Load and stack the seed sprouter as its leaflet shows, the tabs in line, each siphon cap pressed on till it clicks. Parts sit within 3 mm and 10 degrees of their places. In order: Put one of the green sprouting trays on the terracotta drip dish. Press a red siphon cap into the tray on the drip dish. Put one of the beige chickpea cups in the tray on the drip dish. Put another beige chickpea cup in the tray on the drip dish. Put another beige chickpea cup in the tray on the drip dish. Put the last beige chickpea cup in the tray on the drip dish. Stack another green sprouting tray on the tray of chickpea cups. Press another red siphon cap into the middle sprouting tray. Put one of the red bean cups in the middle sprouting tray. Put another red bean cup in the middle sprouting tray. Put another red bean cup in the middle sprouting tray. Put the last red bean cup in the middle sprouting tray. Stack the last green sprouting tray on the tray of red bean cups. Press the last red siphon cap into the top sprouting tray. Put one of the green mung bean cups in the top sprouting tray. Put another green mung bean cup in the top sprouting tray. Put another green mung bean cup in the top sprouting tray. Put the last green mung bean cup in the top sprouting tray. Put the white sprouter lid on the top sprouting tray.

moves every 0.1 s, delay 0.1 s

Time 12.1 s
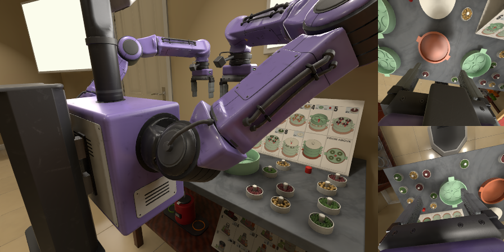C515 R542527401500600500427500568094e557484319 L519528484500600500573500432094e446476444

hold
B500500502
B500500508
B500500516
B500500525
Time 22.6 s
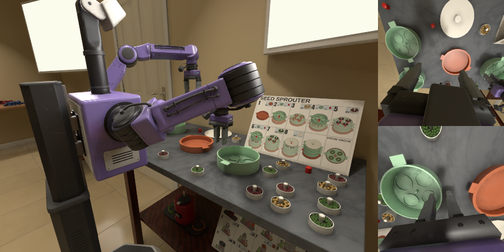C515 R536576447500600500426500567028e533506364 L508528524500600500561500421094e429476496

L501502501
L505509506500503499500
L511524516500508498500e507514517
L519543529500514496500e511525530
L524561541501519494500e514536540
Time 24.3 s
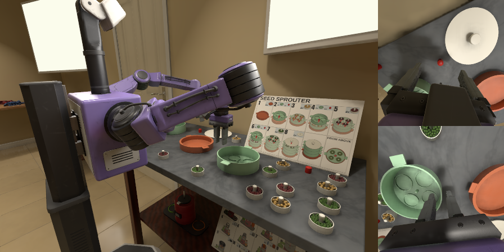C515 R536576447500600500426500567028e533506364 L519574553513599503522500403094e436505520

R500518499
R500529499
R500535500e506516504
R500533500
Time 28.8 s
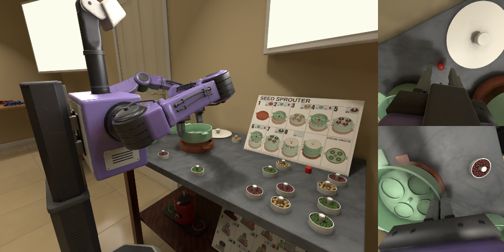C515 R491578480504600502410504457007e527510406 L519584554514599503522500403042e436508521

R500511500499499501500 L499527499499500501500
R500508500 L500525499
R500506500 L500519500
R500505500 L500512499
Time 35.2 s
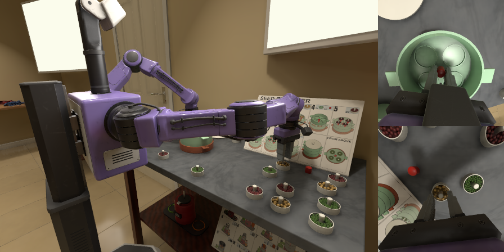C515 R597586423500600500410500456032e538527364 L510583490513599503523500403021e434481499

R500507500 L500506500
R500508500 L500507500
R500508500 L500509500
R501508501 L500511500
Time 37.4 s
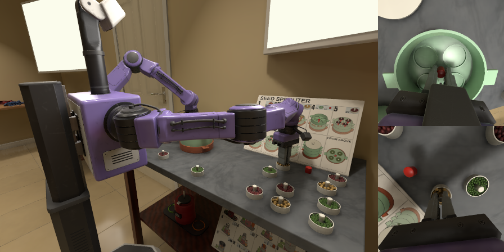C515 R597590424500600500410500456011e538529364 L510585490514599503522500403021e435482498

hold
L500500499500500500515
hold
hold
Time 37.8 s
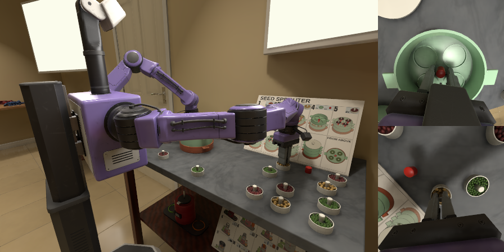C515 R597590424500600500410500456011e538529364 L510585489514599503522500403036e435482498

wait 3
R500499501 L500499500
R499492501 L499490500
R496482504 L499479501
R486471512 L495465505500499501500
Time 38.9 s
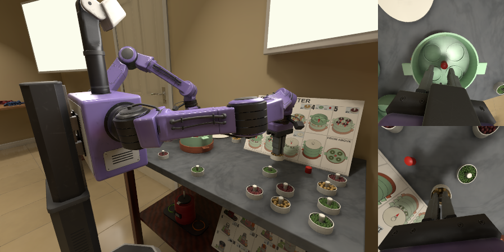C515 R591580429501600500410501457011e538524364 L508572493513599503526500403036e427477499

R448477542 L459496558497483506496
R447480543 L458501560497482506500
R446483542e498485519 L458504558497483506500
R446484542e498487523 L461508554498484505500
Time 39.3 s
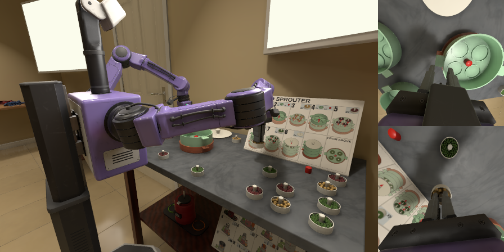C515 R574572443501600500410501456011e538519367 L495568511507600502543499410032e417475506

R446486543e497488527 L466511547499486504500
R446487543e496488530 L475513535499489503500
R446488543e494487533 L484514523500493503500
R446489543e492487535 L492510512
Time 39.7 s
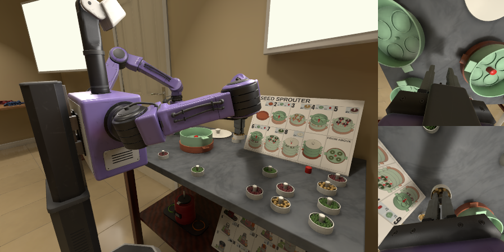C515 R557567457501600500410500456011e537515376 L484571527502600500558499418032e411476512

R446491543e490487538 L497506505
R446493543e488489539
R446495543e486490540 L499501500500500500500
R450500540e486495538
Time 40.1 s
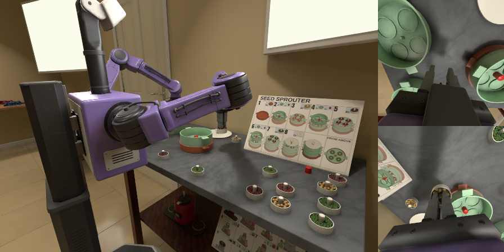C515 R539564471501600499410500456011e534511388 L482574530500600500560500420032e411477513

R457505534
R469510525
R480513515
R490510507
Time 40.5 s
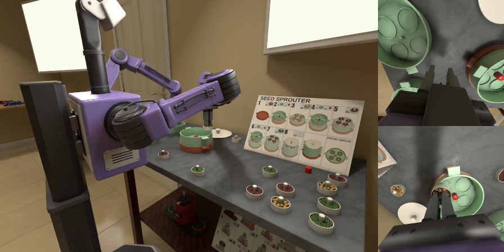C515 R524564483500600499410500456011e529509400 L482574530500600500560500420032e411477513

hold
hold
R500500500
hold
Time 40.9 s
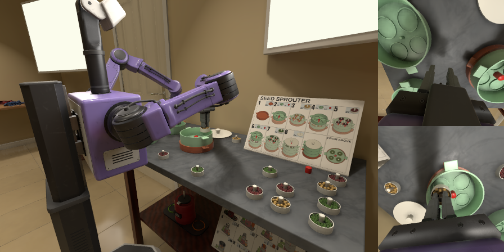C515 R522567485500600500410500456011e529510402 L482574530500600500560500420032e411477513

hold
hold
hold
R499499499
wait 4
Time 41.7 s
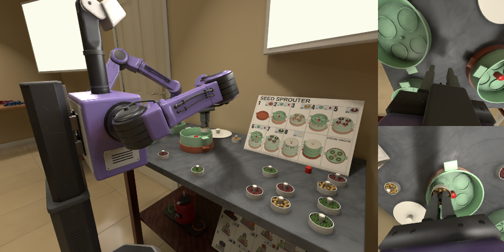C515 R522567485500600500410500456011e529510402 L482574530500600500560500420032e411477513

R500506500
R500514499
R500523499
R500527499e505516500
R500526499e504514500
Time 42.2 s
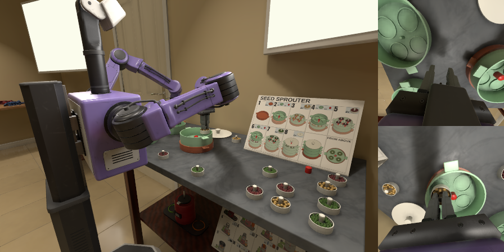C515 R522570485500600500410500457011e529511401 L482574530500600500560500420032e411477513

R500522499e504514500
R500516499e502508500
R500511500
R500507500
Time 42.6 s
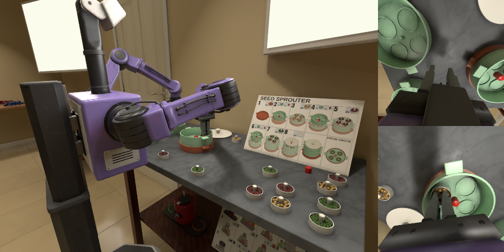C515 R522578485500600500410500456011e531516402 L482574530500600500560500420032e411477513

R500505500
hold
hold
hold
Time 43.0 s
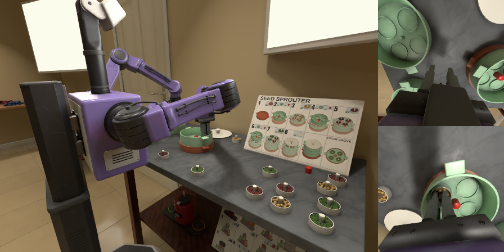C515 R522580485500600500410500456011e531517402 L482574530500600500560500420032e411477513

hold
R500500500500500500515 L511500500500502498500
L523500499501506496500
L542500498502511492500
R500499500 L558501497503515489500
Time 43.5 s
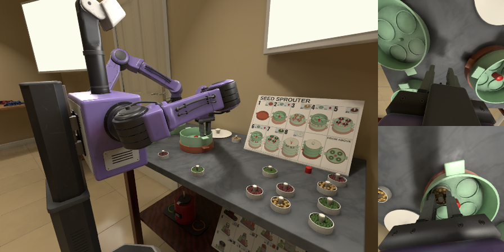C515 R522580485500600500410500456026e531517402 L485574530502600500558499419032e412478513

R500490500 L569501495503518487500e530523508
R501480497 L575501493503519485500
R505469486 L576501489503520485500
R511465471e507483470 L576500486503520484500
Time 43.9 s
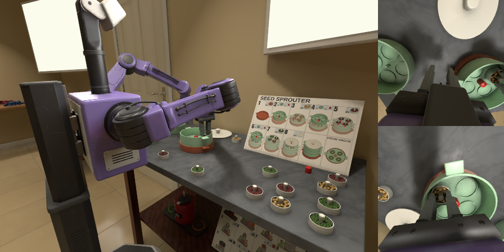C515 R522578485500600500410500456026e530515401 L505574529514599502542495409032e422484515

R517471454e512487454 L576500481503520484500
R522480442e514493443 L576500477503520484500
R525490435e513499435 L574500473504521484500
R526496433499500500506e510504432 L572501470504521484500
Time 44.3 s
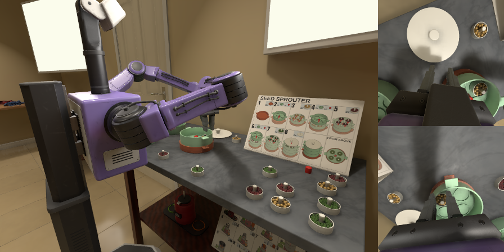C515 R526568472501600500410501456026e534511389 L530575523531595499519493402032e434495515

R526501431e506509432 L570501467504520484500
R526503431 L568502464503520484500
R526505431499500501500 L562504465503518485500
R527506431 L555506467502516486500
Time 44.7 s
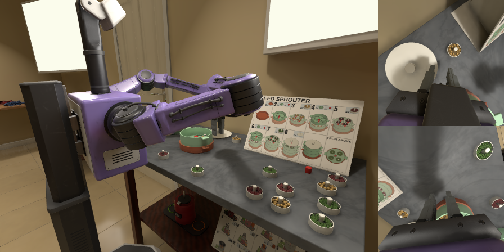C515 R535567451501600501410501457026e536513366 L553575513545589494495496400032e446507510

R526507431 L541507475502512489500
R526507431e482521437 L529508482501509492500
R525508431e479526442 L516506490
R526508432
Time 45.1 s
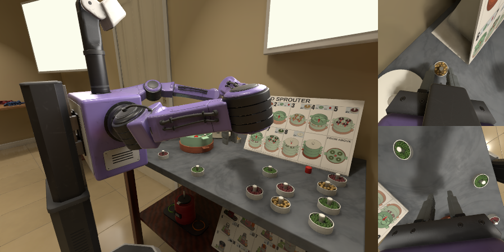C515 R544569428500600501410500456032e532518345 L568577504554583488479499402032e455520501

R526509432
R526510431
R525510431
R526510431
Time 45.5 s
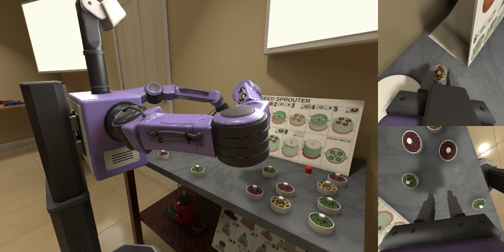C515 R552572406500600501410500456032e523526327 L570578503556582487477500403032e456522500

R526511431
R526512432
R523513437
R521513444
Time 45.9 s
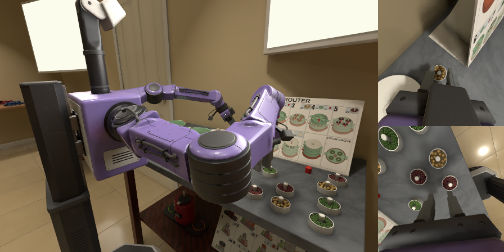C515 R560575384500600501410500456032e512533316 L570578503556582487477500403032e456522500

R516512457
R511511470
R506508483
hold
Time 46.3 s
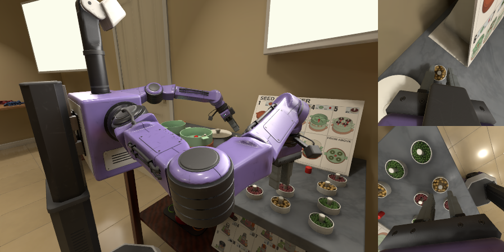C515 R566579368500600500410500456032e506537311 L570578503556582487477500403032e456522500

hold
hold
hold
L500506500
L500513500
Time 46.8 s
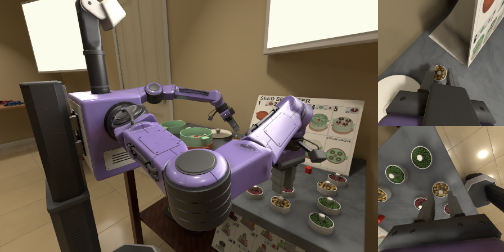C515 R567581366500600500410500456032e505538311 L570578503556582487477500403032e456522500

L500521500
L500525500
L500523500
L500518500
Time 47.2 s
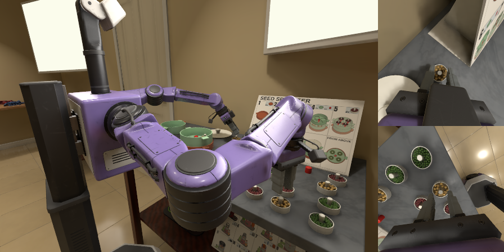C515 R567581366500600500410500456032e505538311 L570584503556582487477500403032e457525500

L500510500
hold
hold
hold
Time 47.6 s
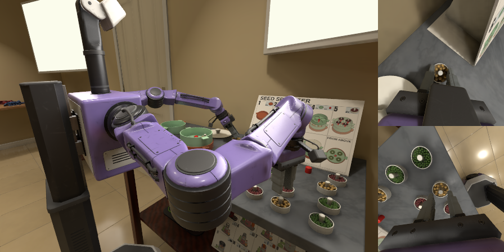C515 R567581366500600500410500456032e505538311 L570589503556582487477500403032e457528499

L500500500500500500468
hold
hold
hold
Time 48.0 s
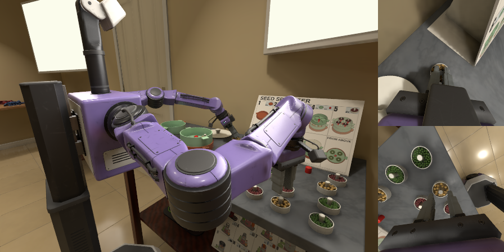C515 R567581366500600500410500456032e505538311 L570589503556582487477500403011e457528499

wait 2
L499498500
L499491500
L498480500
L492465500500501500500
L484454499500502500500
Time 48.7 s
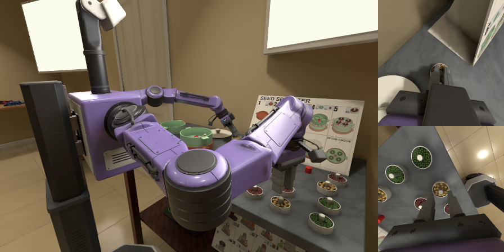C515 R567581366500600500410500456032e505538311 L569585502556582487477500403011e457526500

L471449499500504500500
L458451498500506500500e461445534
L447458497500508501500e451449537
L439466496500509501500
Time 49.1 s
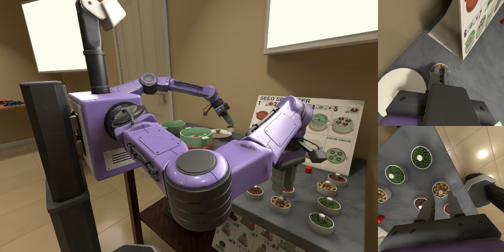C515 R567581366500600500410500456032e505538311 L560570502556582485473501404011e449510507

L435475496500510501500
L432481496499510501500
L431488496499510501500
L431492496499510501500
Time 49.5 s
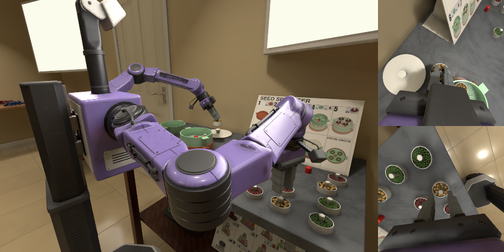C515 R567581366500600500410500456032e505538311 L539561501554582480464501407011e431496519

L437500496500509501500
L446507496500508501500
L462514497500506501500
L477516498
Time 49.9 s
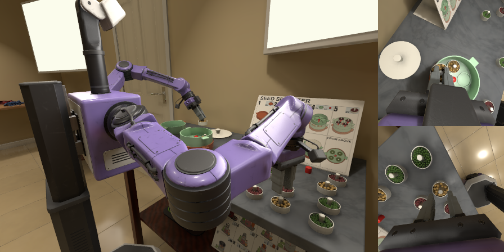C515 R567580366500600500410500456032e505538311 L519561500552582475455501411011e413492526

L489513499
hold
hold
hold
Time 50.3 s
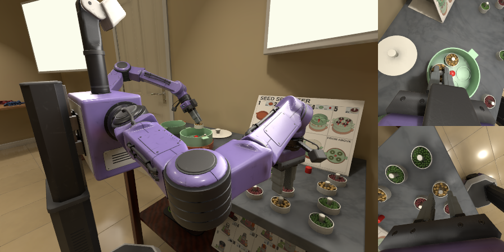C515 R567581366500600500410500456032e505538311 L516565500551582473453500412011e409493528

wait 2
R500506500 L500508501
R500512500 L500515501
R501520500 L500524501e506511505
R501524500 L500528501
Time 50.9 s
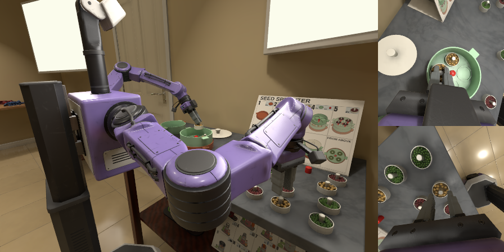C515 R567582366500600500410500456032e505538311 L515567500551582473453500412011e410493528

R501523500 L500526500
R500517500 L500522500
R500510500 L500515500
L499511500
